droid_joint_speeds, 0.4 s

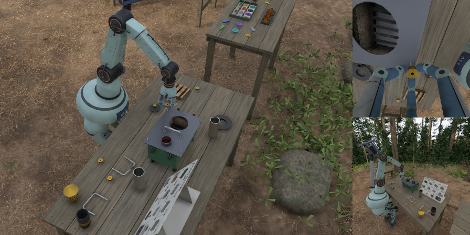R joints 5 0 117 1 52 -168, 363 -31 219, -1 0 -100, -95 31 1, 21, tips 0 -16 146, 17 10 146, -17 10 146. Torso joints 167. Base. Camera 955 -1329 1575, -27 65 -71, 90 42 5

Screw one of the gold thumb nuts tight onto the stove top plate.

[0.00, 0.07, 0.04, 0.00, -0.12, 0.00, 0.95, 0.000, -0.003, 0.004, 0.000, 0.000, 0.000, 0.000, 0.000, 0.000, 0.000, 0.000, 0.000, 0.000]
